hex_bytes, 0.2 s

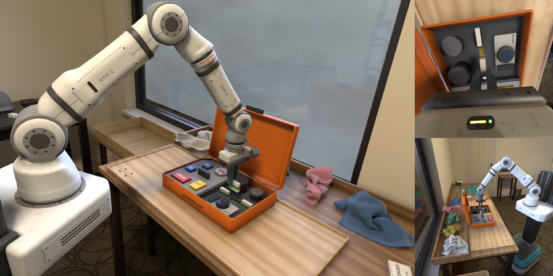R 114 534 885, -1 100 0, -75 0 -66, 11. Camera 645, 2 39 92, 100 -5 0

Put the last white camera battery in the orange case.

8527DA8FD80A80579EFFF
